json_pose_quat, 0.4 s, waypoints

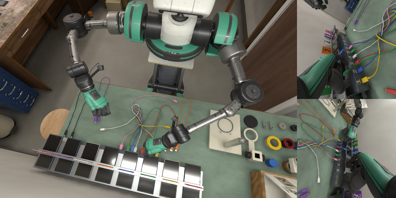R 480 -285 236, 34 -16 -93, 42 91 0, 12, tips 17 28 106, 17 66 108, 6 43 74, -10 41 66, -21 39 60. L 594 -10 118, 40 2 -92, -11 99 -3, 1, tips 19 -34 106, 24 -55 108, 6 -45 63, -10 -43 56, -22 -42 51. Base. Camera 669 -9 909, -41 -9 -91, -20 98 0
{"right": {"position": [0.480, -0.285, 0.236], "rotation": [0.187, 0.213, 0.958, -0.041], "gripper": 0.012, "thumb": [0.017, 0.028, 0.106], "index": [0.017, 0.066, 0.108], "middle": [0.006, 0.043, 0.074], "ring": [-0.010, 0.041, 0.066], "little": [-0.021, 0.039, 0.060]}, "left": {"position": [0.594, -0.010, 0.118], "rotation": [0.202, -0.055, 0.978, -0.002], "gripper": 0.001, "thumb": [0.019, -0.034, 0.106], "index": [0.024, -0.055, 0.108], "middle": [0.006, -0.045, 0.063], "ring": [-0.010, -0.043, 0.056], "little": [-0.022, -0.042, 0.051]}, "base": [0.000, 0.000, 0.000]}

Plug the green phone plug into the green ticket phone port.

{"right": {"position": [0.480, -0.285, 0.235], "index": [0.017, 0.067, 0.107], "ring": [-0.010, 0.041, 0.065]}, "left": {"position": [0.595, -0.010, 0.120], "rotation": [0.198, -0.050, 0.979, -0.002], "gripper": 0.000, "thumb": [0.023, -0.053, 0.094], "index": [0.023, -0.036, 0.094], "middle": [0.006, -0.045, 0.062], "ring": [-0.011, -0.043, 0.056], "little": [-0.022, -0.042, 0.052]}}
